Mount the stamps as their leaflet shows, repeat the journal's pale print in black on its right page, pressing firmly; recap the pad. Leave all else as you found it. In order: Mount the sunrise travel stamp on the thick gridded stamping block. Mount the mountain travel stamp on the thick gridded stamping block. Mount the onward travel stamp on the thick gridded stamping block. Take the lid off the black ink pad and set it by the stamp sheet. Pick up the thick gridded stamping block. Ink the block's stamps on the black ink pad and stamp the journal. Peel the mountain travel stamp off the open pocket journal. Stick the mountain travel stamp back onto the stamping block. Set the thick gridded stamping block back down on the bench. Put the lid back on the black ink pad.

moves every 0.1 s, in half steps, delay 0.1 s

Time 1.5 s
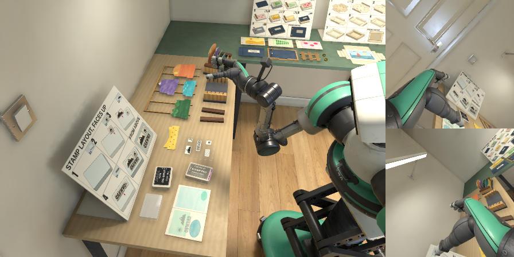C544 R519625449402502521521503598096t515488623i521606624m504606625r487607622l472604602e577704436 L520669298467503594593516532096t515512623i521394624m504394625r487393622l472396602e623717294

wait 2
Ri501500500r500489501l500498501
Ri502500500m501500500r500458494l502476507
Ri502500500m502500500r502437467l506446496
Rm502500500r503451448l507440468
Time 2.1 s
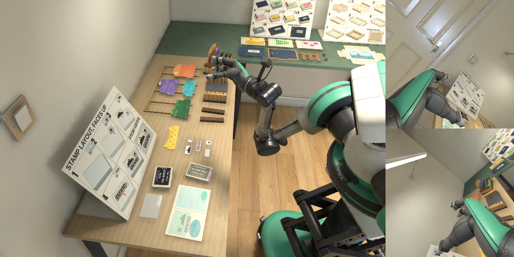C544 R519625449402502521521503598096t515488623i523605624m505606625r487575619l473588608e577704436 L520669298467503594593516532096t515512623i521394624m504394625r487393622l472396602e623717294

Rl505463455
Rl501490466
hold
Rr500500498l500502495
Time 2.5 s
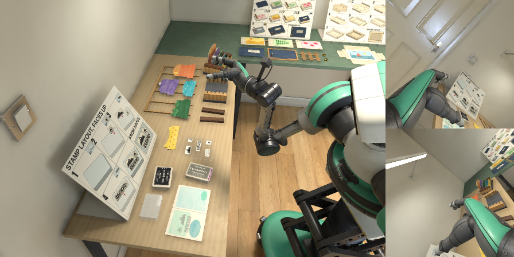C544 R519625449402502521521503598096t515488623i523606624m506606625r490539571l479538564e577704436 L520669298467503594593516532096t515512623i521394624m504394625r487393622l472396602e623717294

Rr500501496l501501497 Lm500502500
Rr500501496 Li498500500m500519499r500511501l500502501
Rr500500498l500500499 Li496500500m500544485r500542494l502524507
Rr500500499 Li495500500m502554462r502563467l506554496
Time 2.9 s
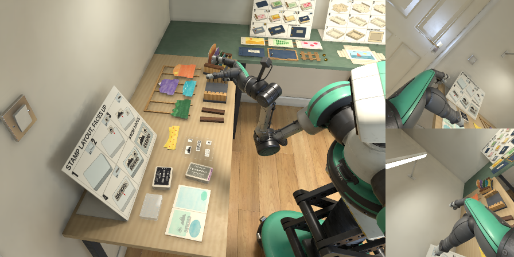C544 R519625449402502521521503598096t515488623i523606624m506606625r490540567l479539560e577704436 L520669298467503594593516532096t515512623i520394624m504407625r487402622l472398604e623717294

Lm502539457r503549448l507560468
Li498500500m502516470l505537455
Ll501510466
Lm500501494
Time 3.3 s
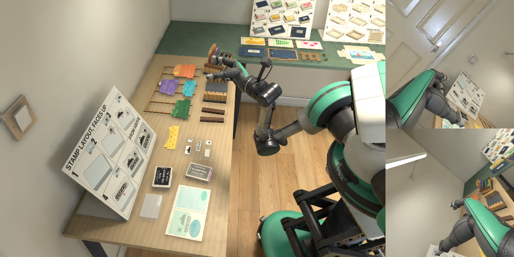C544 R519625449402502521521503598096t515488623i523606624m506606625r490540566l479539560e577704436 L520669298467503594593516532071t515512623i516395624m506456579r490460572l479463569e623717294

Li500501500m500500496r500499495l500499494
L502494510497502496500t500494501i500506501
L500488527493504492500t500489501i500511501
L500478547485506486500t500488501i500514498
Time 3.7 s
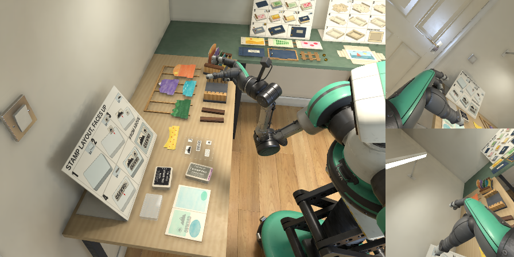C544 R519625448402502521521503598096t515488623i523606624m506606625r490540566l479539560e577704436 L520668300468505595594515531066t515508624i515399625m506456575r490459566l479461560e623716293

L500470564476508480500t500489499i500514492
L500466575472508475500t500489493i500514484
L498468574470508475500t500487485i500511486
L497472572471508473500t500490484i501510491
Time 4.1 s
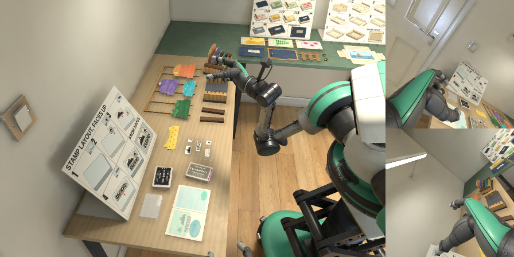C544 R519625449402502521521503598096t515488623i523606624m506606625r490540566l479539560e577704436 L520664313475524594597506524038t515492620i516420612m506456575r490459566l479461560e619712286

L499476568471508473500t501492489i501503497
L499480568469508472500i500503500e431446473
L500486569468508474500i500503500
L505492573467508476500i500501500
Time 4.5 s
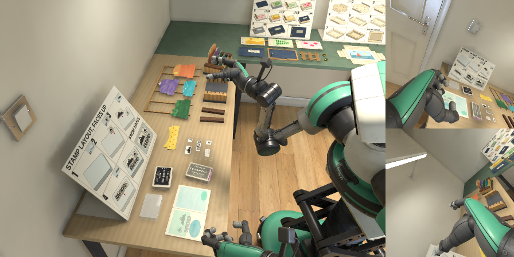C544 R519625448402502521521503598096t515488623i523606624m506606625r490540566l479539560e578704436 L520661327487547587598491519025t516482606i516427608m506456575r490459566l479461560e607702278

L509500578467508477500t500494499i501505498m500500498r500500499l500499499
L513508584466506479500t500498500i500501500m500500499r500501500l500499500
L515516594465504481500t500499500i500502500
L514528600463500485500t501494499i501506499m500500498r500500498l501500498
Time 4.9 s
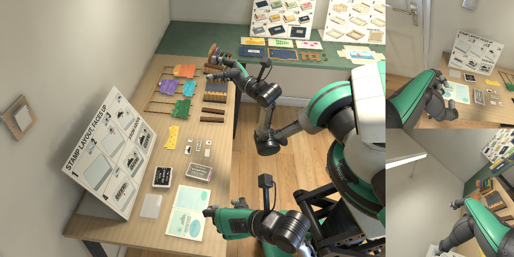C544 R519625448402502521521503598096t515488623i523606624m506606625r490540566l479539560e578704436 L522663342500568574596480519020t516478606i517430607m506456573r490460566l478461559e593691278

L512538605461500488500t500499500i500499500m500500501r500499500l501500500
L506550603460500490500r500500501e443452546
L500562598460498492500i499496501e447454550
L495574589460498492500e456466559
